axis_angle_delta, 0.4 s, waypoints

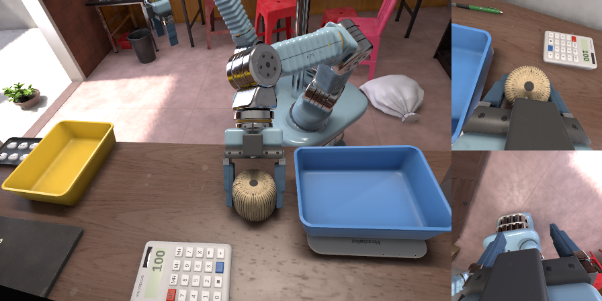R 424 -202 39, 0 0 -100, 0 -100 0, 94. L 614 500 31, 47 51 -72, 75 -66 1, 74. Camera 770 719 447, -32 -61 -73, -80 58 -13

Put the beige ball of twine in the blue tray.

right position: 0.0 0.0 0.0; rotation: 0.52 -0.85 0.04 0.1
left position: -1.6 -0.6 7.5; rotation: 0.88 -0.38 -0.28 0.4; gripper: 6.5
